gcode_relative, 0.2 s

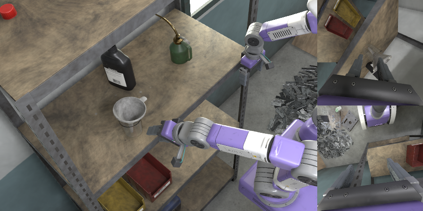R 377 -173 1186, 0 0 -100, 0 100 0, 94. L 374 347 1360, 75 17 -63, 53 42 74, 42. Camera -181 720 2419, 48 -35 -80, -70 -71 -11

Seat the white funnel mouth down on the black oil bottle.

T2 G91 G1 X24.9 Y-20.7 Z3.5 A6.8 B-10.4 C-4.6 S41.9
